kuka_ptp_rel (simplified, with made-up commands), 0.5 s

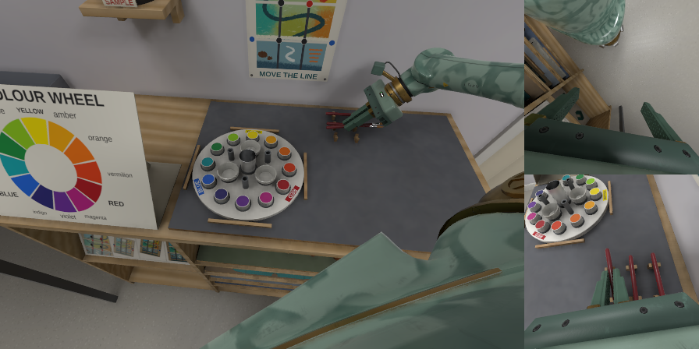R joints 35 82 -49 77 152 -71 110, 440 -491 884, 31 58 -75, 88 -48 0, 8. L joints -24 12 -2 110 34 -84 40, 223 275 625, 10 -2 -100, -16 99 -4, 110. Torso joints 322. Base. Head -30 55. Camera 134 -36 1347, 50 -29 -82, -50 -87 0

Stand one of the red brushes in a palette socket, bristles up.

R: PTP_REL {A1 23.08, A2 -15.44, A3 -2.11, A4 -6.44, A5 -17.19, A6 -31.45, A7 15.43}
R: GRIP(0.0)
L: PTP_REL {A1 -0.09, A2 0.02, A3 0.01, A4 0.06, A5 -0.02, A6 0.08, A7 -0.02}
